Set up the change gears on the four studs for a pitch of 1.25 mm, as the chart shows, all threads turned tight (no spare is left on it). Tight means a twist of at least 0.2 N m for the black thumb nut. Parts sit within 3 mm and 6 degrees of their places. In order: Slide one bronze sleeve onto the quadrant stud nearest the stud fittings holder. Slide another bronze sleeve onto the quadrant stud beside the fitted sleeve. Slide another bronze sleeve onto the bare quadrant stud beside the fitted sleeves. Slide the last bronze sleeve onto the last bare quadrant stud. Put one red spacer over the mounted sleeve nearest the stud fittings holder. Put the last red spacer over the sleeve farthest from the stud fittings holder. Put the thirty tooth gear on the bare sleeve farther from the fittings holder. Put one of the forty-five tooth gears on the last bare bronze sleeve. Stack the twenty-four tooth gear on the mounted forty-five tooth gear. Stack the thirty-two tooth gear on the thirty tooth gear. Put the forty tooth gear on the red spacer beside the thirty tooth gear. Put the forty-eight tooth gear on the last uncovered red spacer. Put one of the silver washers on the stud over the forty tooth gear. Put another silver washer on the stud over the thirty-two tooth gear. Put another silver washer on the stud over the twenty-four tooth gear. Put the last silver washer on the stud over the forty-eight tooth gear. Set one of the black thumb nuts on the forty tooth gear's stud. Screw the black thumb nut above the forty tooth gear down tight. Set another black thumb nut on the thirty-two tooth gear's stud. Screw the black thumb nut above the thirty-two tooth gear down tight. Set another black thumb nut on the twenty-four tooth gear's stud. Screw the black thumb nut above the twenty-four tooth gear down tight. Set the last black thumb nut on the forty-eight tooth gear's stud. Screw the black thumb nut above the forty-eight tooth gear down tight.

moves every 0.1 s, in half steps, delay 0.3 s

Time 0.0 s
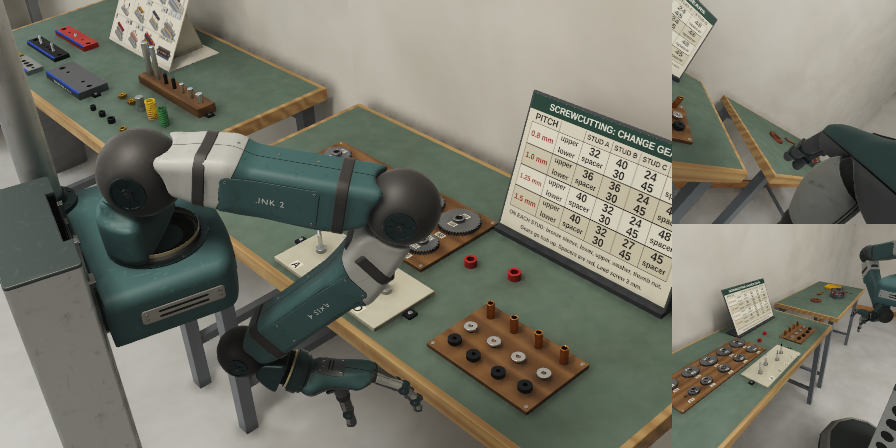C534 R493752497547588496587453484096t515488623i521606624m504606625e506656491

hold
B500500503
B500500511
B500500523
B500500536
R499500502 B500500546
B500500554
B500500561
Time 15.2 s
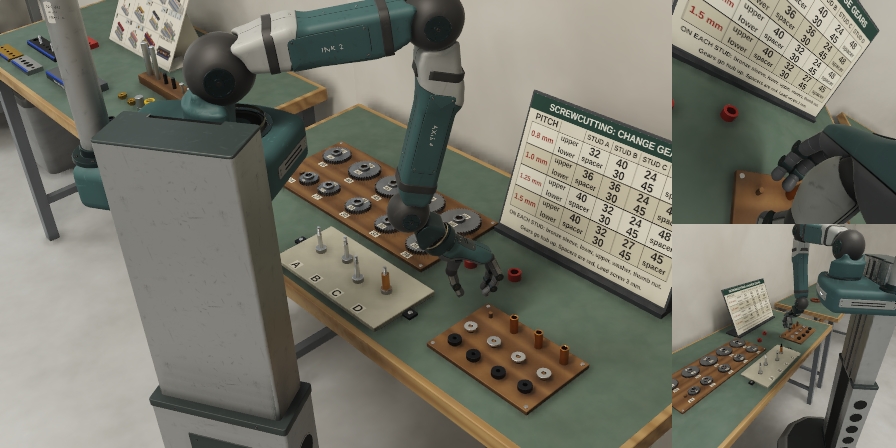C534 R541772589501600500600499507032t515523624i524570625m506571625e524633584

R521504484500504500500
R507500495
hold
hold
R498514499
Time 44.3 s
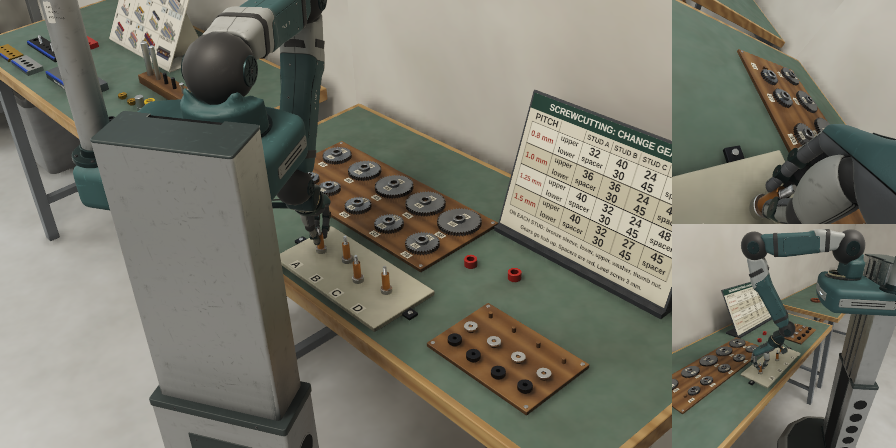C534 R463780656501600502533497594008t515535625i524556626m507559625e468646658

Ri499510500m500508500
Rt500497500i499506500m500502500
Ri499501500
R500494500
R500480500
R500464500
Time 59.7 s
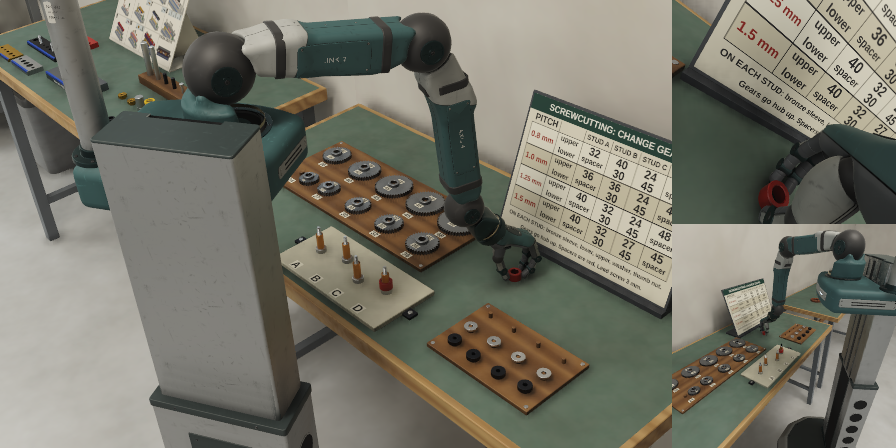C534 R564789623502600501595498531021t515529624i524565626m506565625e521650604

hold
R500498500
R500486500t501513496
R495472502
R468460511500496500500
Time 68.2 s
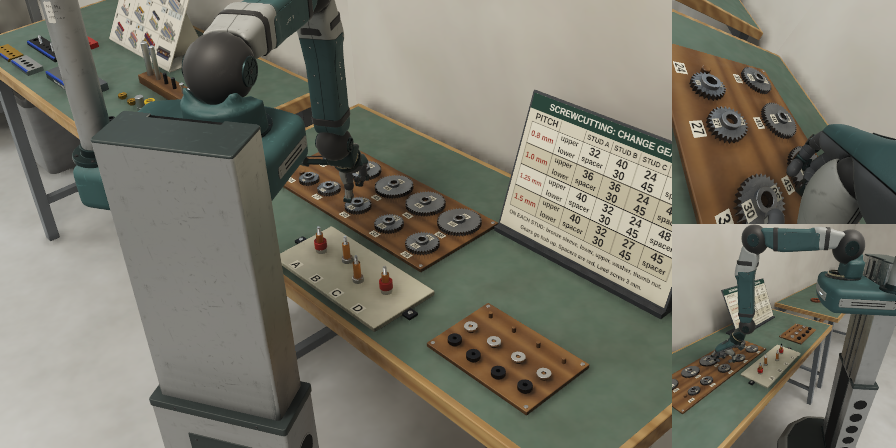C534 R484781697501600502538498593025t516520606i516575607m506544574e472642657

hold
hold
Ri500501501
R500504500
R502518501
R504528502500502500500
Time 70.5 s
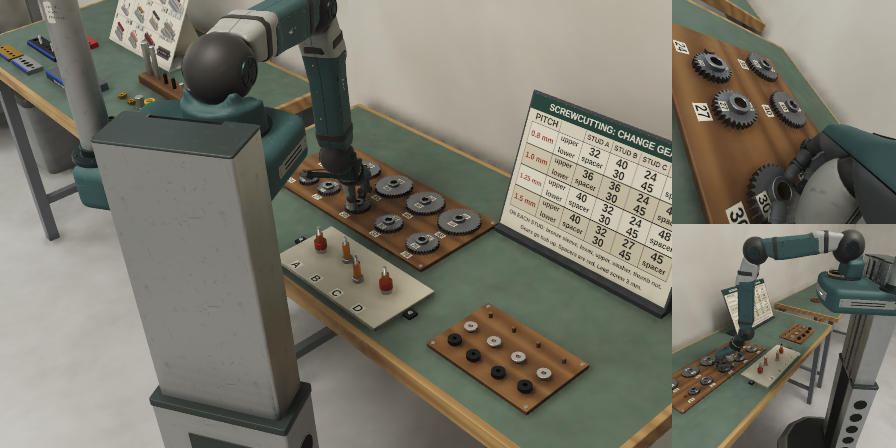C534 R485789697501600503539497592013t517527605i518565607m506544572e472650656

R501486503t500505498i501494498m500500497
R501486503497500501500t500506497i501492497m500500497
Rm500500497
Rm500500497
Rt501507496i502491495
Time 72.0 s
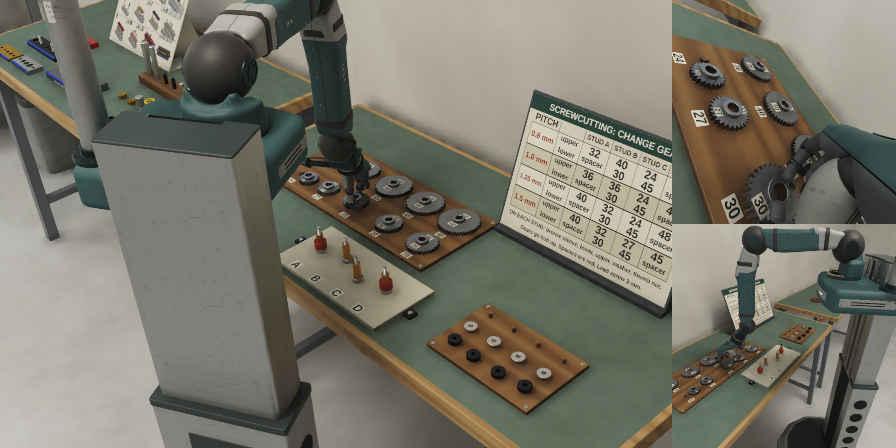C534 R485782691497600498542503590013t517527607i519565609m506545563e474641656

R493472416499510502500
R493472416498510504500
R492474418496512503500
R492478418496512503500
R494486423499510502500
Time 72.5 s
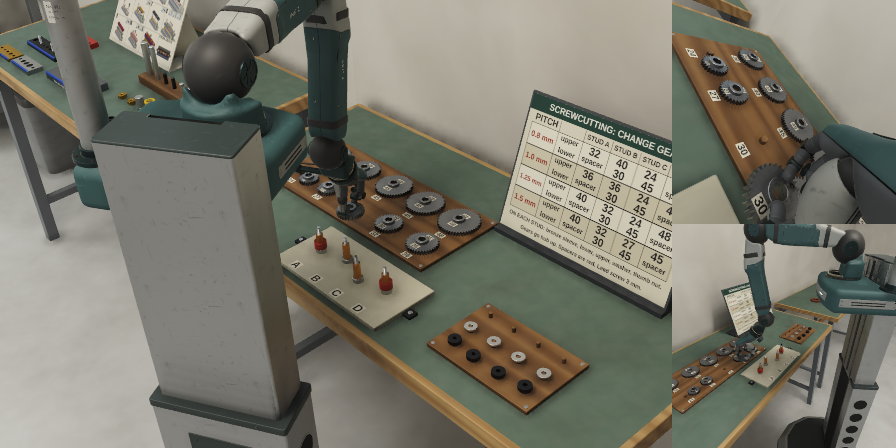C534 R482774669495600497549505587013t517527607i519565609m506545563e479632653

R495496435500510500500
R495506455
R497508474500504500500
hold
R501502498
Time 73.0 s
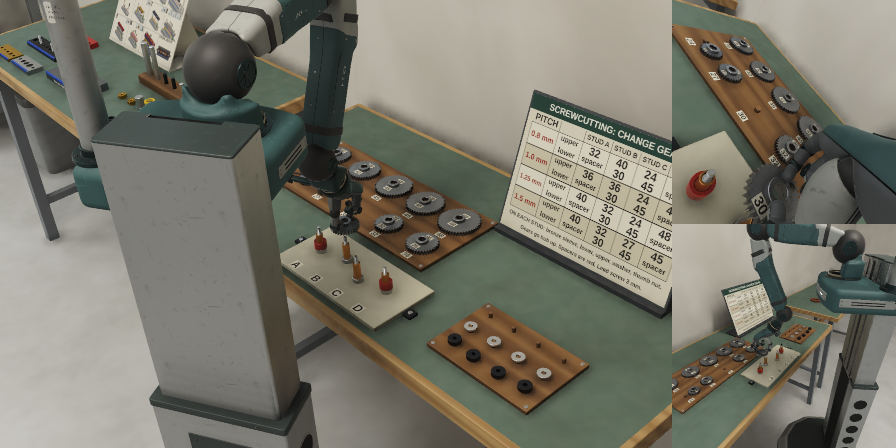C534 R479769648493600497558507581013t517527607i519565609m506545563e485632649

hold
hold
R500508500496496498500
R501518498495492497500
R502524501
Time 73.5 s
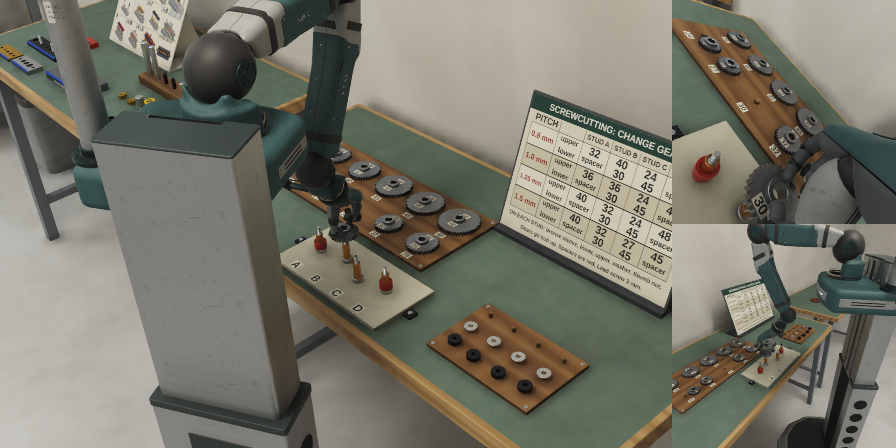C534 R479771645493600497560507580013t517527607i519565609m506545563e487635649

R500524500
R500520500
R500518500
R500526500
R500534500
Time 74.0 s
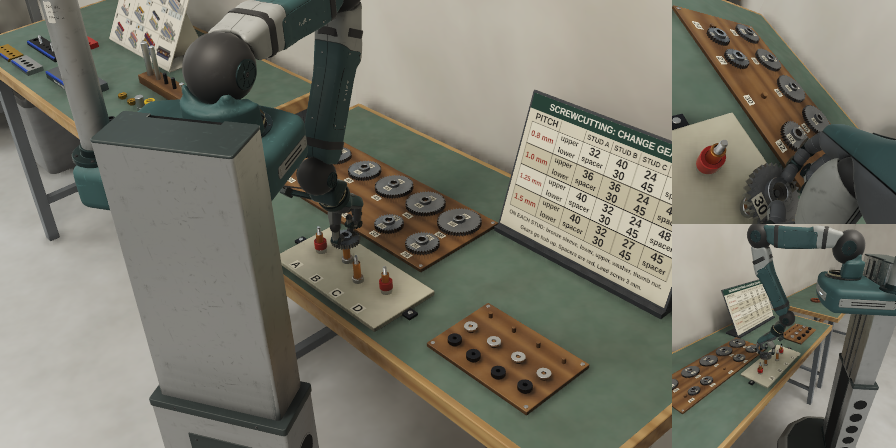C534 R479776644494600494557508582013t517527607i519565609m506545563e487639649

R500534500
R500526500
R500512500
hold
R500500500
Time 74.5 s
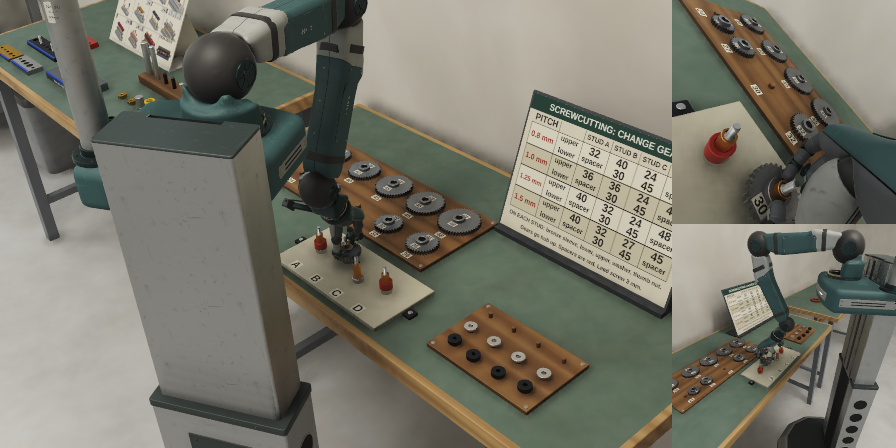C534 R479784645494600494557508582013t517527607i519565609m506545563e487647649

hold
Rt502510496i501490495
Rt501503499i500496499
Rt500499500i500501500
Rt499496500i500503500
Rt499494501i500505500
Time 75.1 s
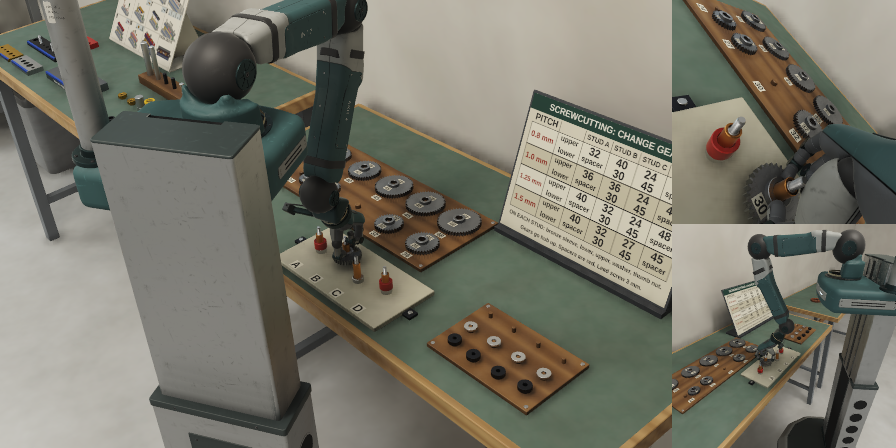C534 R479785645494600495557508582013t517527607i519565609m506545563e487649649

Rt499493500i499508499m500499505
Rt499497499i498506499m500498507
Rt500500499i498503499m500498507
R500498500m500500506
R500486500501500498500m500501504
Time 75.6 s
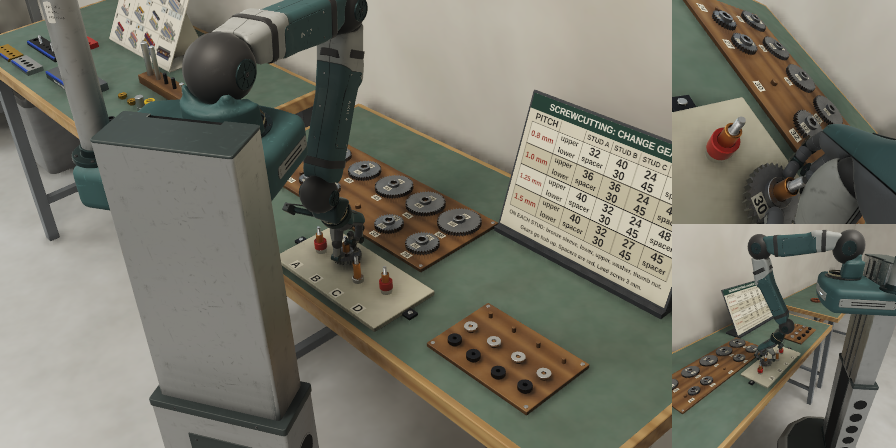C534 R479785645494600494557508582022t517520607i518571608m506544566e487649649

R500470500504498497500m500501503
R498450499504498496500
R502434501504498496500t500499500
R519434521504500496500
R538444541504502496500
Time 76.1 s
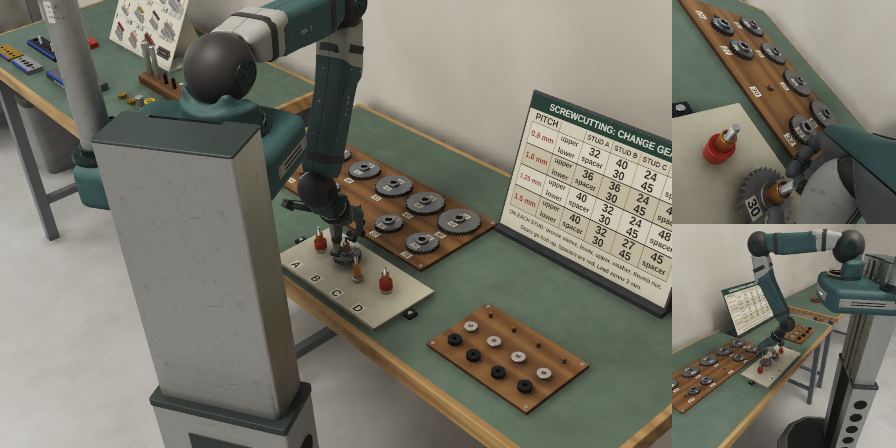C534 R479781645496600496556506582022t517521607i517573608m506543574e487646649

R553470560504502496500
R565494572504502496500
R572508580504504496500
R572514580504504497500
R571518578503504499500
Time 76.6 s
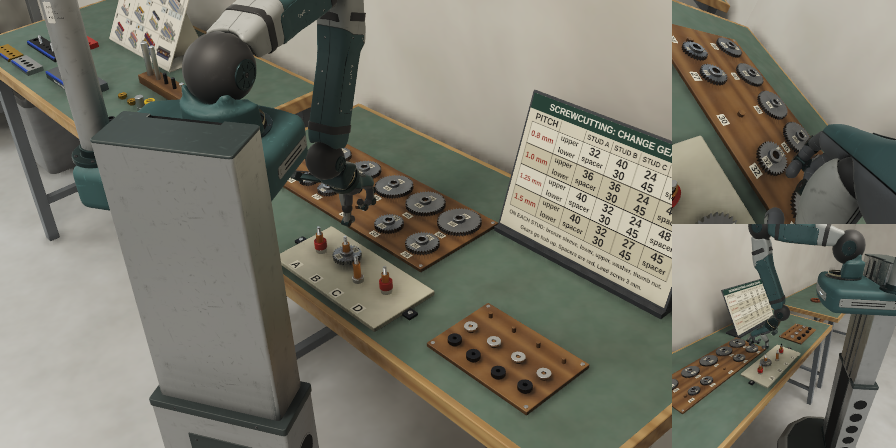C534 R488768655500600500557500582023t517521607i517573608m506544574e488630648

R569520577
R569524577500502500500
R568530574500502500500
R565536571
R560540563501502498500
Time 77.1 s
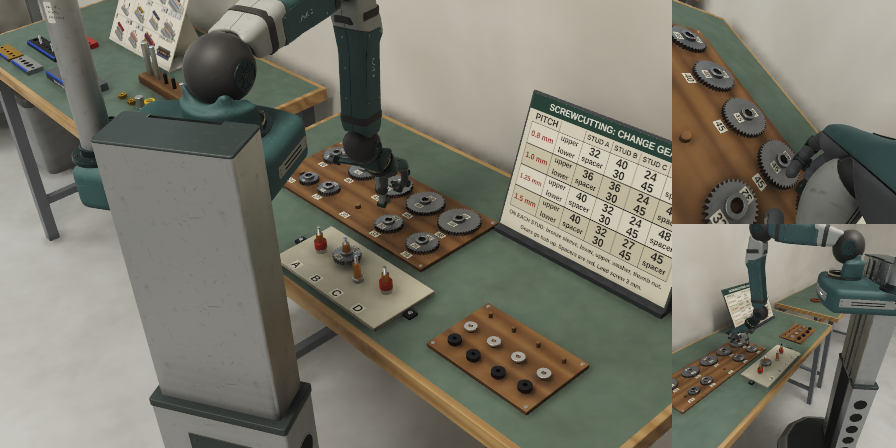C534 R508772676502600502560497580023t517521607i517573608m506544574e490632646

R546536547
R528528529
R513516515
hold
hold
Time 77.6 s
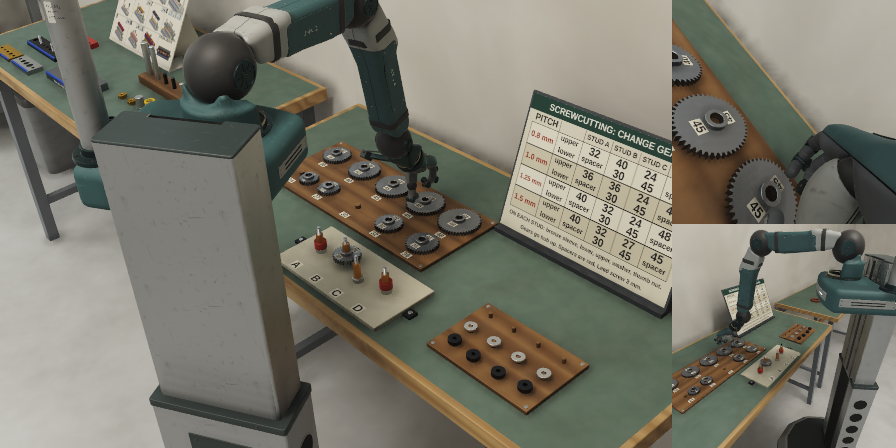C534 R523782693502600502561498579023t517521607i517573608m506544574e492645646

hold
R503514499500502500500
R504528500
R502528501
R500522500500500500500
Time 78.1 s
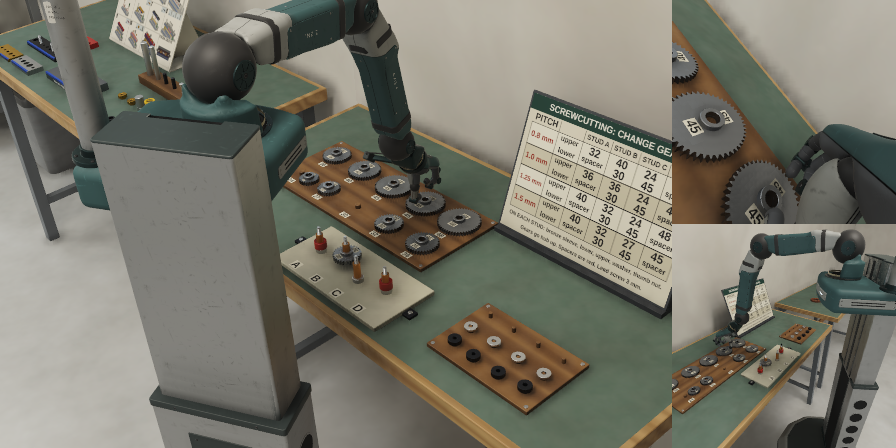C534 R524784694502600502561497579023t517521607i517573608m506544574e492648645

hold
R499504497
hold
Rt500505500i500495500
hold
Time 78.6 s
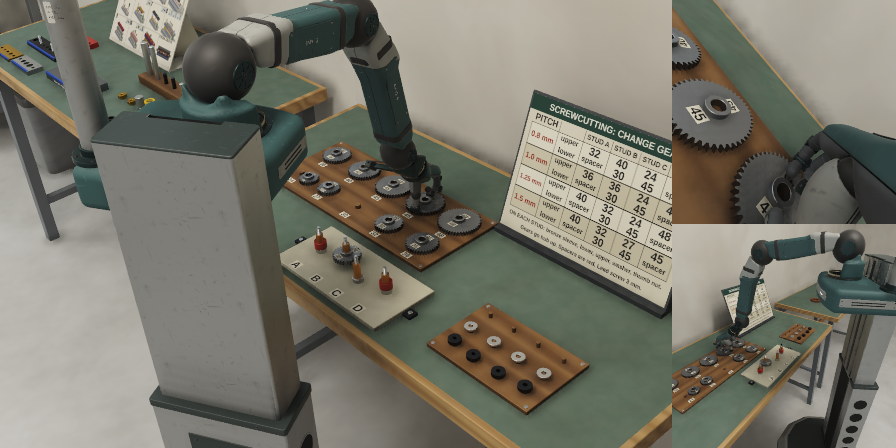C534 R525789694502600502561497579023t517521606i517573608m506544574e492654645

Ri500495500
Ri501495500
Ri501495500
Rt500497500i500495500
Rt500501500i500497499
Rt501510497i502490495m500500498
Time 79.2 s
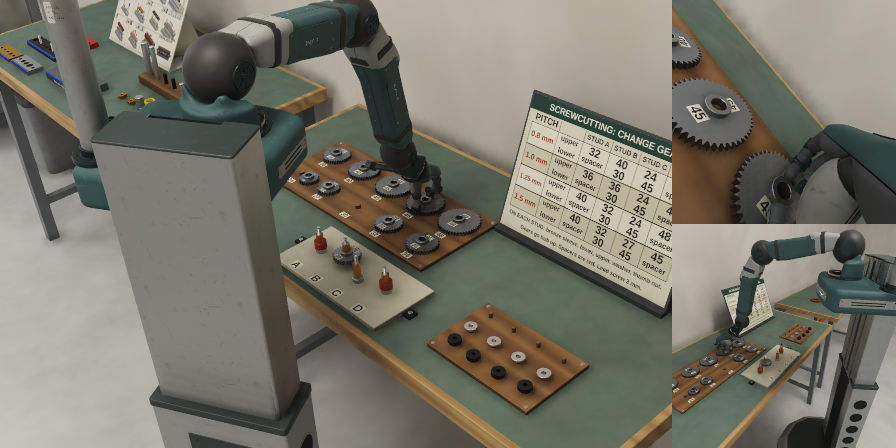C534 R525789694502600502561497579015t517525606i517567608m506544574e492654645

Rt502518493i503484490m500500497
Rt502519492i503482489m500500497
R500498500t502521492i504480489m500500497
R499492502499500502500t502520491m500500497
R499488502t502520491i499480488m500500497
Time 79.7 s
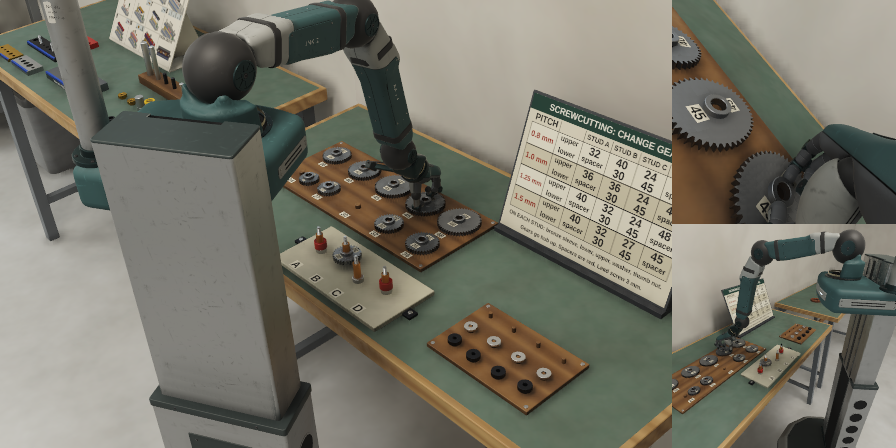C534 R525789694502600502561497579013t517527606i518564607m506544572e492654645

R501486503497500501500t504520490i502479487m500500497
R500486500
Rt502521488m500500497
hold
hold
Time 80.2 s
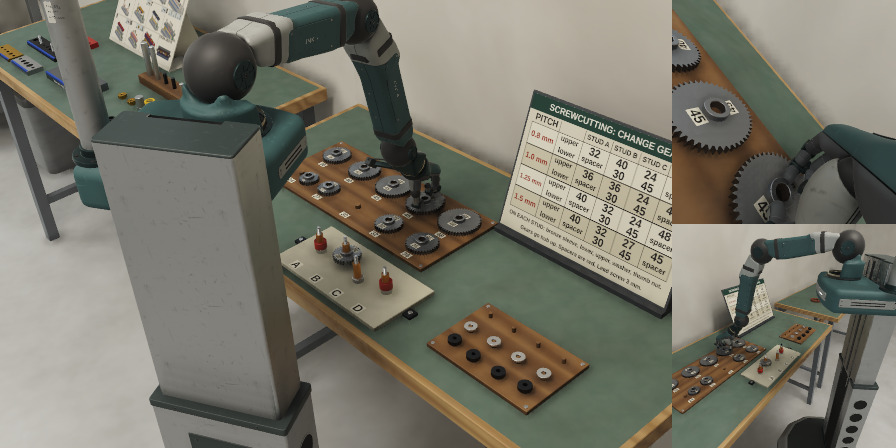C534 R525788694500600501561499579012t518527608i517564608m506544568e492652645

R502488501502506505500m500501498
R501480498503512508500
R492478485502510505500
R482478469501504503500
R475478456499504502500
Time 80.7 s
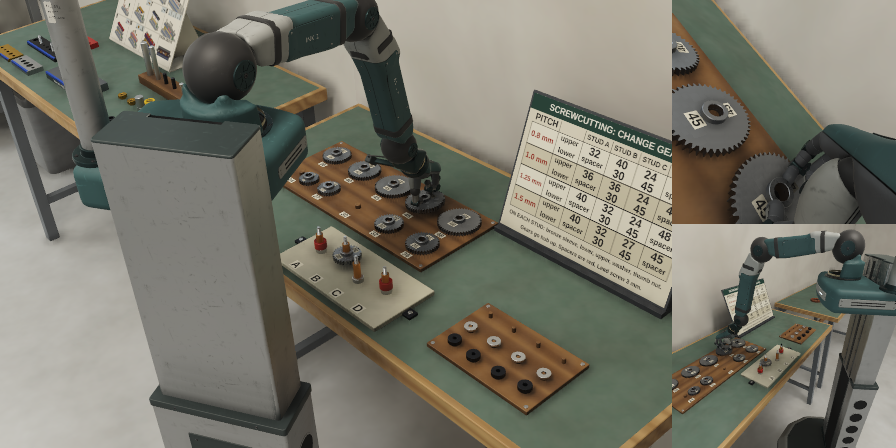C534 R525786694499600501563500578012t518527608i517564608m506544564e492651645

R470480447501504503500
R467482441501504503500
R465482440499504502500
R465482440501504503500
R465484440501506503500
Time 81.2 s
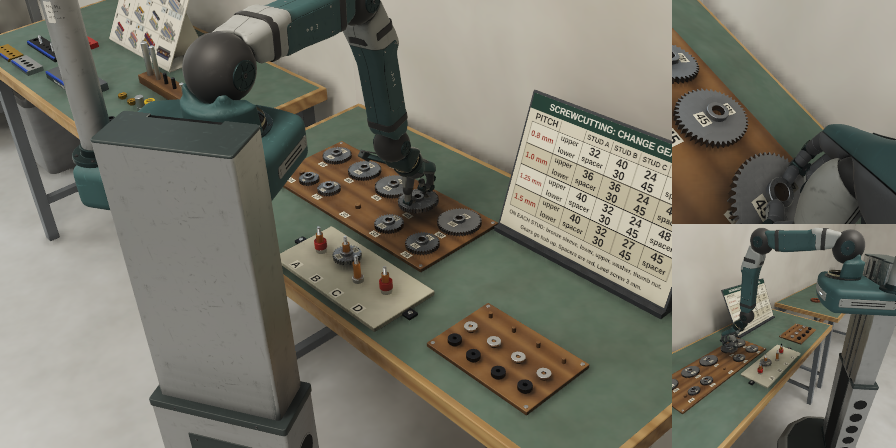C534 R519781685496600502567501574012t518527608i517564609m506545563e493642645

R467484441
R467484441499504502500
R465482440501506503500
R465482440501506503500
R465484440501506503500
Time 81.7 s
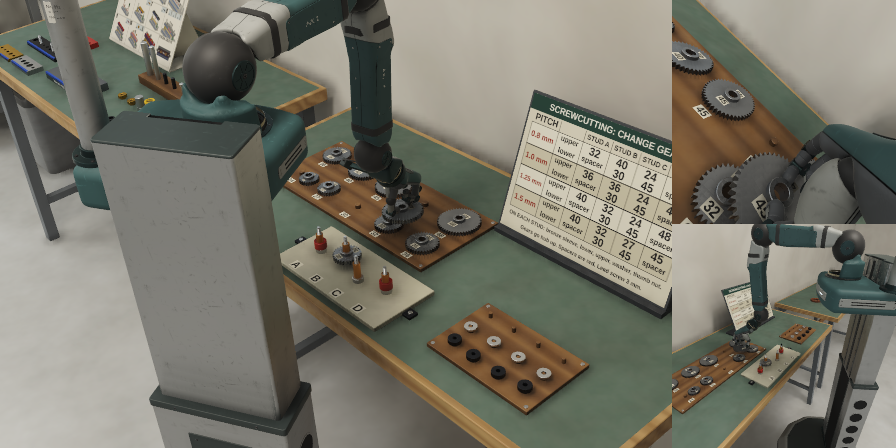C534 R510777669494600503571502571012t518527608i517564609m506545563e494636643

R467484441501506503500t500521488
R467482441499506502500
R465482440499506502500
R465484440501508503500
R467486441501508503500
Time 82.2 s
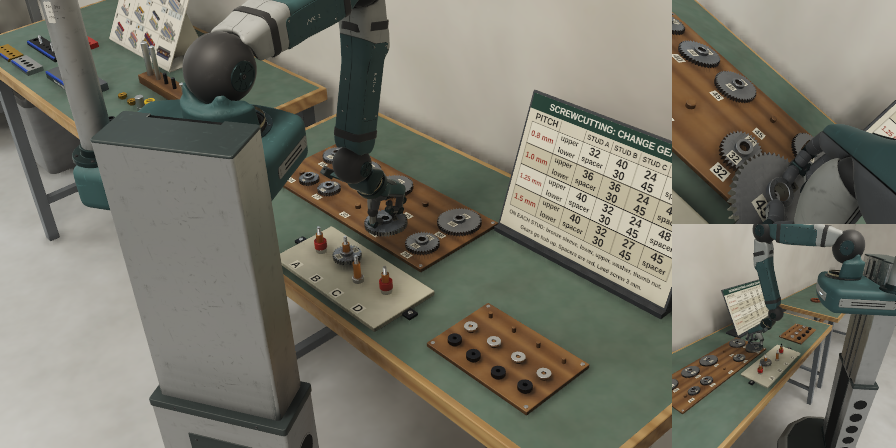C534 R500773653493600505575502567012t518527608i517564609m506545563e496633641

R467490441499506502500
R466494443500506500500
R468496448500506500500
R473498455500506500500
R483506471
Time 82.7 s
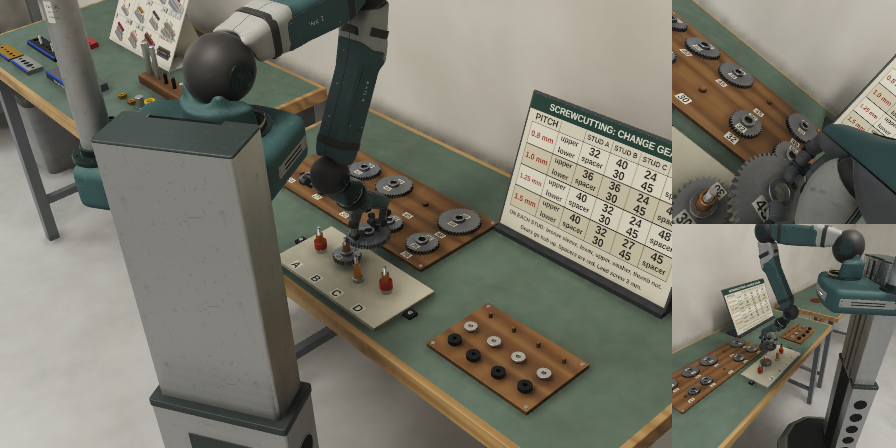C534 R490769637491599505579503562012t518527608i517564609m506545563e499635639

R492512485
R498508495
R500500500499500502500
R500496500
hold
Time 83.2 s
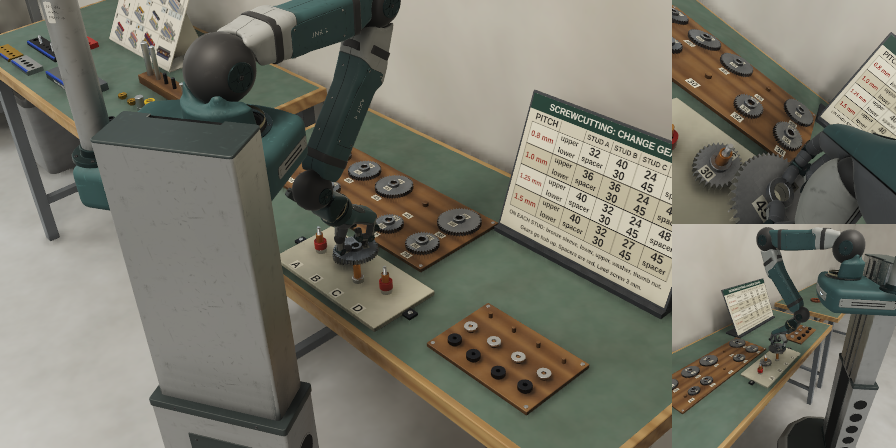C534 R484770627492599506581503558012t518527608i517564609m506545563e502643636

hold
R500498500
R500502500502502501500
R498510499504506500500t500521487
R498516499506506501500
